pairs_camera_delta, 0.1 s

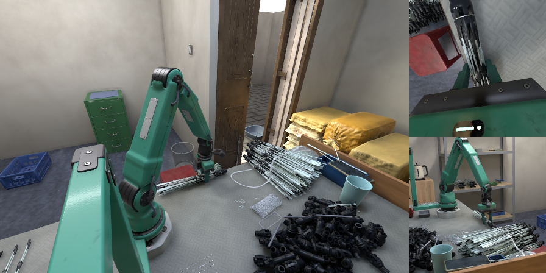R 1 208 887, 0 88 47, 40 43 -81, 36. Camera 615, 0 -88 -47

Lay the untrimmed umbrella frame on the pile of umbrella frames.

position x=-2 y=-2 z=+3 grip=-36
